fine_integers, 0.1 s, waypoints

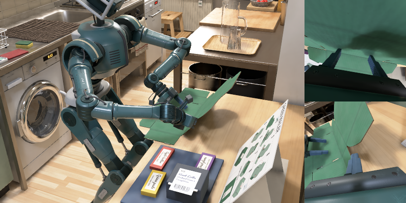R 567 -197 889, 25 78 -57, 95 -31 -1, 0. L 449 -7 818, 78 -2 -63, 3 100 0, 80. Base. Camera 945 -1433 1682, -37 80 -47, 91 40 -2
56688,-19711,88928,-19333,-13928,-9947,0,44904,-711,81799,346,22540,-178,7960,0,0,0

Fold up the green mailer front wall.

52478,-19697,88894,-21134,-10979,-7855,0,45161,453,82658,-484,24392,-108,7960,1,-1,0
